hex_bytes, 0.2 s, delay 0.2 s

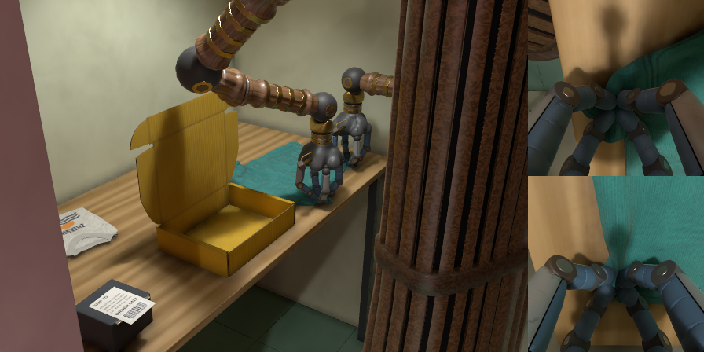R 279 814 1796, 0 100 0, -18 0 98, 8, tips 0 -15 174, 11 1 173, 1 12 173, -12 0 174. L 157 815 1548, 0 100 0, -98 0 -18, 8, tips 0 15 173, 13 1 173, 0 -13 173, -13 1 173. Base. Camera 829, 0 43 90, 100 1 0

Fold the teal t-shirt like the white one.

7E77EF7C1800800800FFF8008008008008008008008008008008008008217E37AC800800800FFF800800800800800800800800800800800800800800800
